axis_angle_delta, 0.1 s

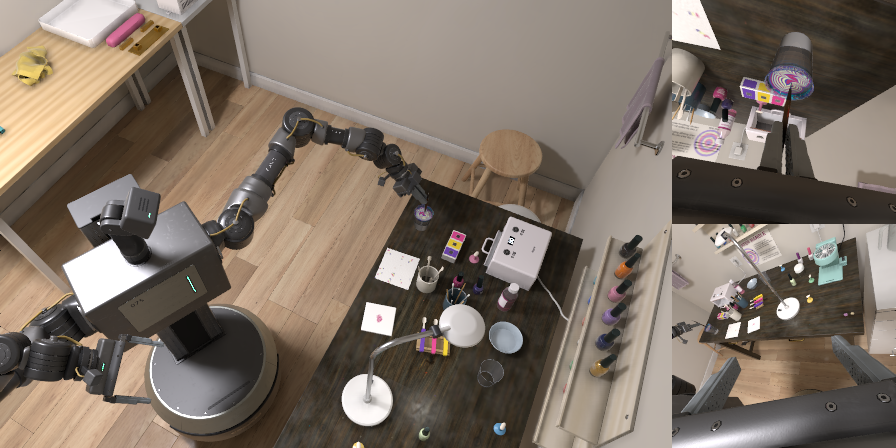R 367 -97 450, 41 69 -60, 68 -66 -31, 110. L 214 874 149, 63 33 -70, -47 88 0, 6. Base. Camera 910 42 1583, -46 31 -83, 58 82 -2

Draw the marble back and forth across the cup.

right position: 0.0 0.0 0.0
left position: 0.3 -1.3 0.0; rotation: -0.69 -0.17 -0.70 0.1; gripper: 0.0
base: 0.0 0.0 0.0
